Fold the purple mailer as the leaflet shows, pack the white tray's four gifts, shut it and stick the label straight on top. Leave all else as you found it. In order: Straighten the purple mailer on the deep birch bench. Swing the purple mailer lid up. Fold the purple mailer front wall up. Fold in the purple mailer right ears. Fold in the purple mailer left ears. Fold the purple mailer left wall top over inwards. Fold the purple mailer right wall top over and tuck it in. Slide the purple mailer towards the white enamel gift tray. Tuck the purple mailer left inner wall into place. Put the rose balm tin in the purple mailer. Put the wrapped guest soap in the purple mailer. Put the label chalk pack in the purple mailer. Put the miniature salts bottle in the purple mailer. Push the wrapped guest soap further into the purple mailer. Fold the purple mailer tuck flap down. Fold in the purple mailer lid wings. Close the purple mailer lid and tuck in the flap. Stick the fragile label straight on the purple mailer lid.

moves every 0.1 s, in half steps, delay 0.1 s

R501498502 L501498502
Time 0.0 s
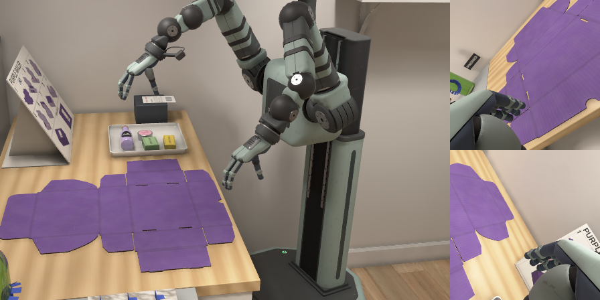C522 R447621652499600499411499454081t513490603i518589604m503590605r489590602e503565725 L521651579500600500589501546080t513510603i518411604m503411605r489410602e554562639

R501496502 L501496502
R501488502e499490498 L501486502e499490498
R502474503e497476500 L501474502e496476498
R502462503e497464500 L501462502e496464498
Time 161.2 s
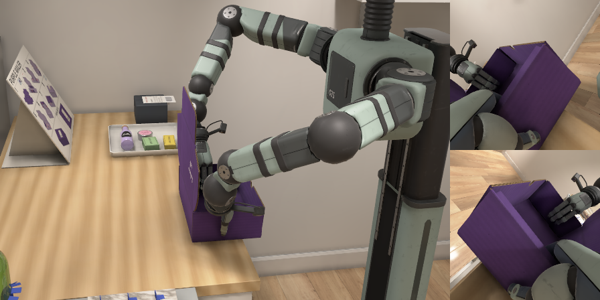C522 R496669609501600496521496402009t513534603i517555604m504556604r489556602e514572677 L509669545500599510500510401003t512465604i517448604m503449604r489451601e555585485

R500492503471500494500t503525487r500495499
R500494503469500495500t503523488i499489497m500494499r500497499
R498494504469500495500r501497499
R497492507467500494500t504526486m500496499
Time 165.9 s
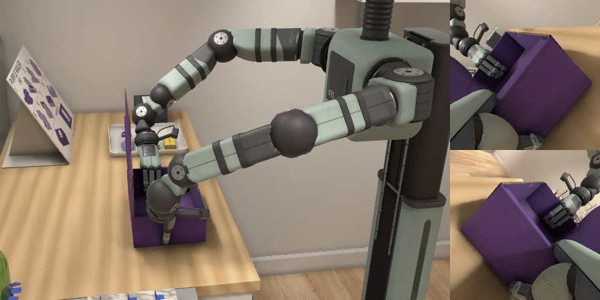C522 R457670600503599490520489403005t513535603i518553604m503553604r490553602e507590652 L470670537499600509521509403005t512469605i517452603m504451604r489451602e537593510

L480492502
hold
R507498495 Lr501502499
Lt503476490
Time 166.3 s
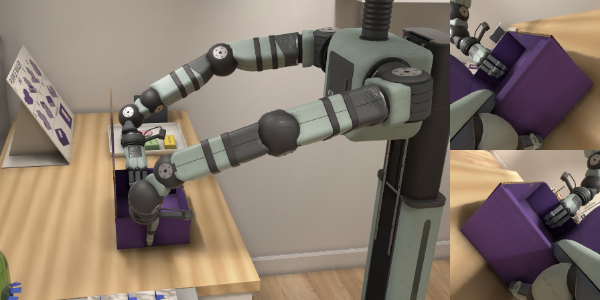C522 R454670600502599490520489403005t513535603i518552604m503553604r490553602e507593648 L467670536498600509521509403005t512469605i517452603m504451604r489451602e535595515

R507500495500498500500 Li500502500
hold
Lt503475489r500501500
B500495500
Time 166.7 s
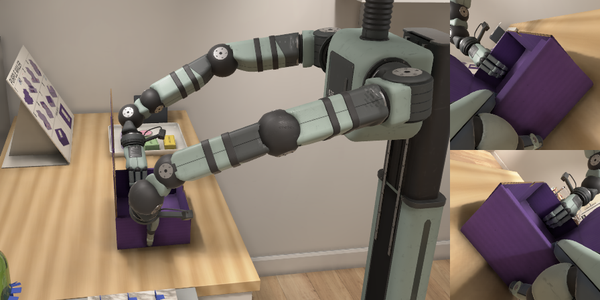C522 R454670600502599490520489403005t513535603i518552604m503553604r490553602e507594648 L467670536498600509521509403005t512469605i517452604m504451604r490451602e535595515

B500483499
Lr500502499 B501467499
L504494519501502502500 B501455499
R501500509 B501450499
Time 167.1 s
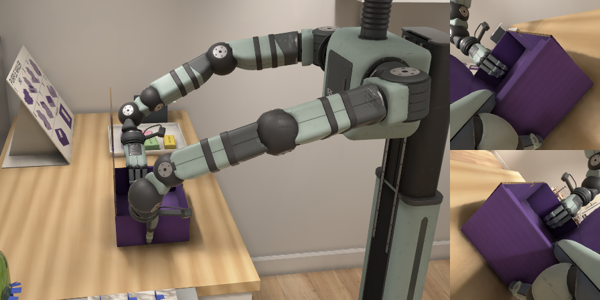C522 R452670607502600490520490403005t513535603i518552604m503553604r490553602e505594660 L465670544498600510521510403005t512469605i517452604m504451604r490451602e532594526

B500454498
Ri499496499 Lm500502499 B500465499
B500481499
L507498495
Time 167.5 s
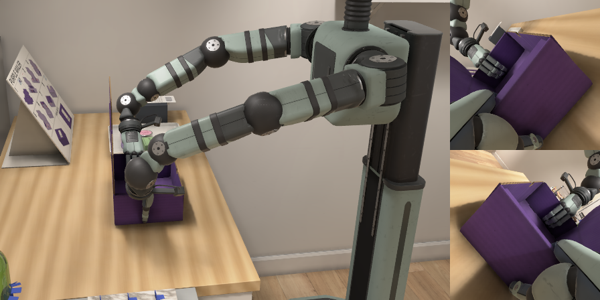C522 R447670629502599489520489403005t513535603i517553604m503553604r490553602e502594675 L461670565498600508520508402005t512469605i517452604m504451604r490451601e529594541

hold
hold
hold
hold
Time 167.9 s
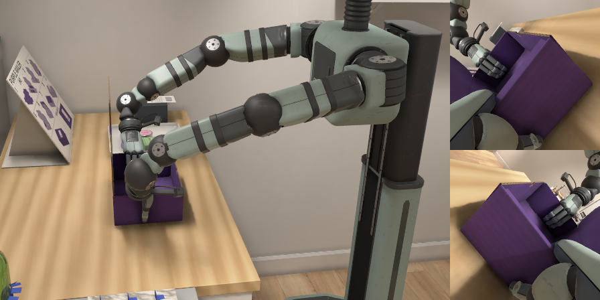C522 R448670626502599490520490403005t513535603i517553604m503553604r490553602e502594675 L461670562498600509520509402005t512469605i517452604m504451604r490451601e529594541

Rr500499500
hold
hold
Rr500498500 Lt503476490
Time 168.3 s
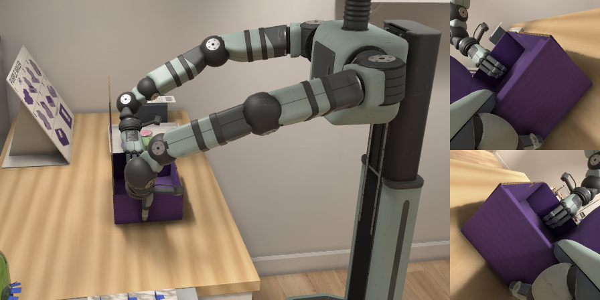C522 R448670627502599490520489403005t513535603i517553604m503553604r490553602e502594675 L461670564498600509520509402005t512469605i517452604m504451604r490451601e529594541

Rt501509497i500498500m500499500r500499500 Lt501488496i500501499m500501499r500501500
Rt500499500i500501500m500501500r500500499 Lt500501500i500499500m500499500r500499500
R508498497r500501500
Ri500501500m500501500r500502500
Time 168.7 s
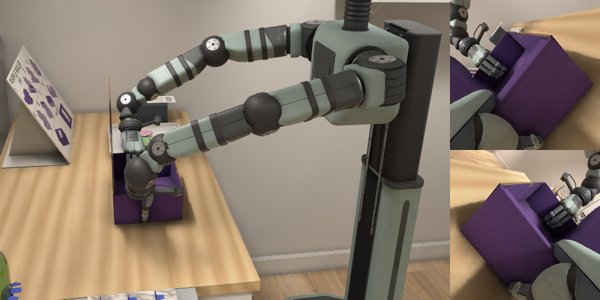C522 R448670627502599490520489403008t513533604i517553604m503553604r490553602e502594675 L461670564498600509520510402009t512473606i517451604m504451603r490451602e528594541

Rt500501499i500501500m500501500 Lt500498499i500499500m500499500r500499500
Rt500500499i500502500m500502500r500502500 Lt500498499i500498500m500498500r500498500
Rt500495499i500506500m500506500r500505500 Lt500501498i500494500m500494500r500495500
Rt500485500i500511501m500510501r500509500 Lt501507498i500487501m500488501r500491500
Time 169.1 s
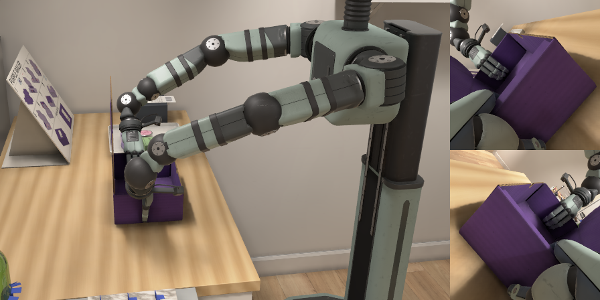C522 R448670626502599489520489403013t512530603i517556604m503556604r490556602e502593675 L461670564498599510519510402016t512476605i517448604m504447604r490448602e529595541

Rt500481500i500514501m500512501r500510500 Lt501511498i500482501m500484501r500491500
Rt500483501i500514501m500513501r500511500 Lt501513499i500485501m500487501r500492500
Rt500486501i501513501m500512501r500512500 L504498499t500507500i500493500m500494500r500491500
Rt500488501i501513500m500512500r500512500 Lt500502501i501500500m500499500r500491500
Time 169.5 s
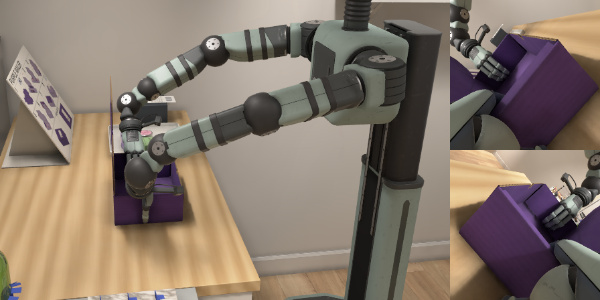C522 R448670626502599490520489403049t512511604i517573606m503571605r490569602e502593675 L461669565498599510519511402044t513488604i517430605m504432605r490436602e528595541

Rt500488500i500512500m500512500r500512500 Li500503500m500502500r500493500
Rm500508500 Li500503500m500503500r500498500
Ri500503500m500503500r500503500 Li500503500r500503500
Ri500498500m500499500 Lm500503500r500504500
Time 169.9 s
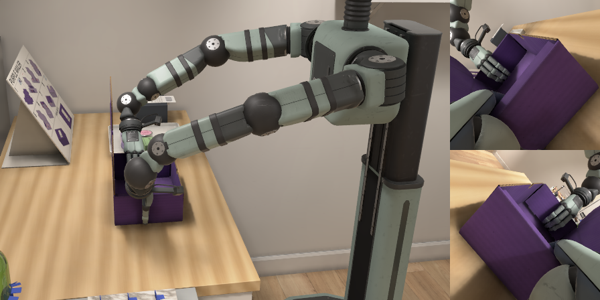C522 R448670626502599490520489403071t512500604i517585605m503582606r490581602e502593675 L460670564498599510519510402042t512487605i518432605m504433605r490430602e528595541

hold
Ri500497500
hold
Ri500498500
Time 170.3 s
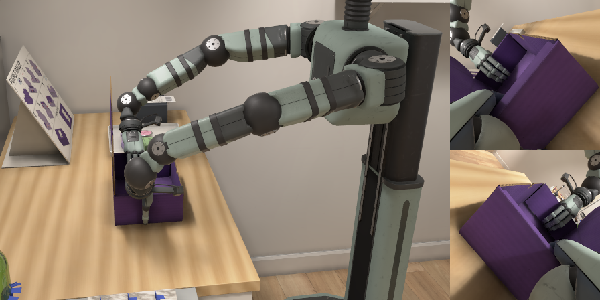C522 R448670626502599490520489403069t512499604i517580606m503581606r490580602e502593675 L460670564498599510519510402040t512487605i518434605m504434605r490433602e528595541

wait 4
R507472500 L507476500m500502500
R513434501498500501500 L511442502503500500500
R516402498 L512416504
R520396498498502501500 L516412506503500500500
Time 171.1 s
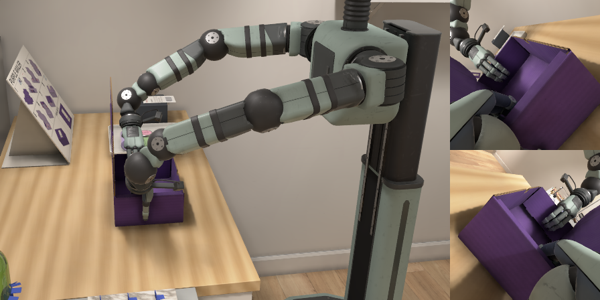C522 R450659626502599489520489403069t512499604i517580606m503581606r490580602e501582681 L461660565497599511519512403040t512488605i518434605m504435605r490433602e530587535

R518410515502514499500 L519420496504500499500m499500500
R511434544506536498500 L522430479506500501500m500499500
R506452564509552499500 L532450458507502500500
R506464574512560499500 L541472437508500501500
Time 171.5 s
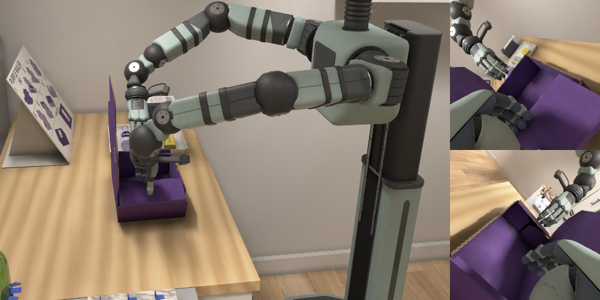C522 R452645632501600491502491400069t512499604i517580606m503581606r490580602e506566694 L465646562497599514519515403040t512488605i518434605m503435605r490433602e536577526

R507474576513562498500e538466571 L548488422510500503500
R507482576510562498500 L549492417511500502500
R506492574508564497500 L535492439
R505506573505564497500 L518496473
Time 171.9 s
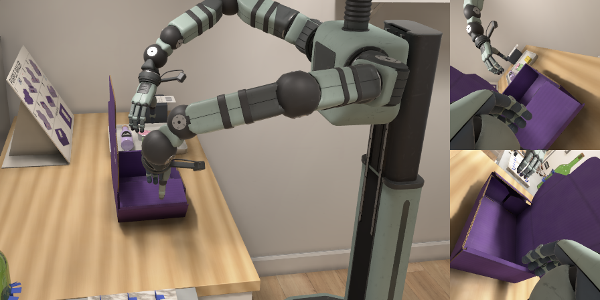C522 R453640650500600499452499412069t512499604i517580606m503581606r490580602e514560709 L475643545496598522519522404040t512487605i518434605m503435605r490433602e544576516

R504514571503564498500
R503518574503564498500 L502500503500500500500
R504518571502564496500
R505518570502564496500
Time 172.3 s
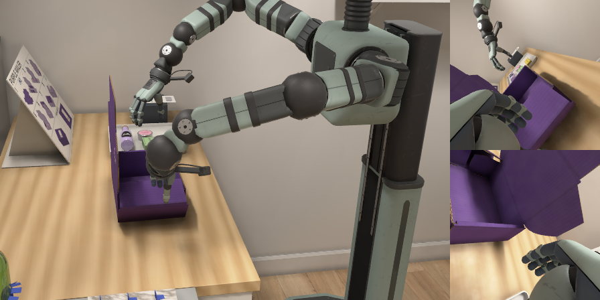C522 R453643663502600500421502439069t512499604i517580606m503581606r490580602e520560718 L475643545496598522519522404040t512487605i518434605m503435605r490433602e545576515

R507518569503564498500
R505518570502564499500e509512516
R504520571500564497500e502516510
R505520570502564496500
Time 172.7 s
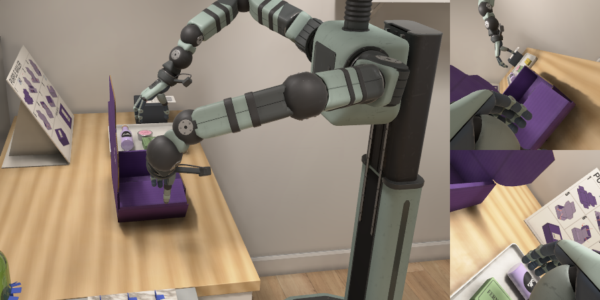C522 R454647678504600499402504482069t512499604i517580606m503581606r490580602e523562722 L475643545496598522519522404040t512487605i518434605m503435605r490433602e545576515

R505518570503564498500
R505518570503564498500
R504514551500548497500
R503504522500522500500
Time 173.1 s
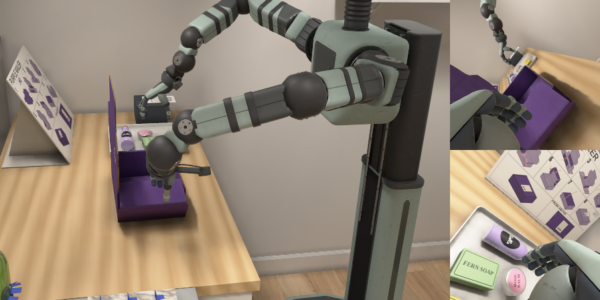C522 R455652693506600498404506527069t512499604i517580606m503581606r490580602e522563721 L475643545496598522519522404040t512487605i518434605m503435605r490433602e545576515

R503498505500506500500
L503498500
R502498499t500501500i500501500 Lm500499500
R500494483500482500500t500504500i500498500m500497500r500496500 Lt500504500i500496500m500496500r500497500
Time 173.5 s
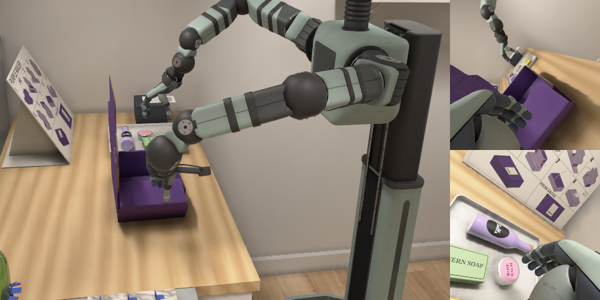C522 R455652694506600497406507533069t512499604i517580606m503581606r490580602e522563721 L475643545496598522519522404040t512487605i518434605m503435605r490433602e545576516

R496486459500456503500t500508500i500494500m500493500r500493500 Lt500507500i500493500m500492500r500493500
R494480443498438504500t500510500i500490500m500490500r500490500 Lt500510500i500490500m500490500r500490500
R495478440498434504500t500511500i500490500m500489500r500489500 Lt500511500i500489500m500489500r500489500
R495478440500434503500t500505500i500491500m500495500r500495500 Lt500509500i500492500m500492500r500492500
